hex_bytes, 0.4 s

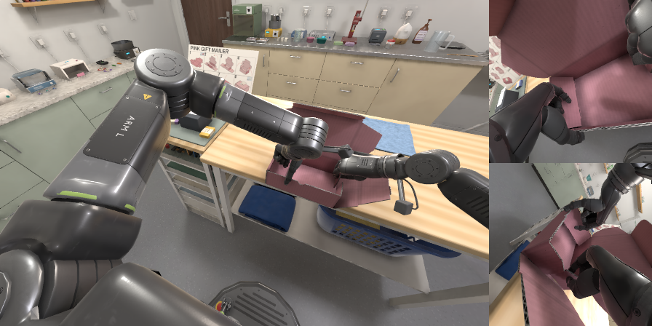R 307 455 352, 8 91 40, -90 -11 42, 0, tips 11 42 120, 17 53 124, 7 45 63, -10 42 56, -22 42 51. L 128 444 368, -16 98 -11, -12 -13 -98, 45, tips 15 -4 124, 16 -85 126, 6 -44 72, -10 -41 64, -21 -39 58. Base. Head 24 44. Camera 1356, -2 73 68, 100 3 0

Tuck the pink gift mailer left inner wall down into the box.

800800800800800800FFF8008008008008008008008008008008008008008008007897C78347EF5B5A168A2800800800800800800800800800800800800800800800800800800800800
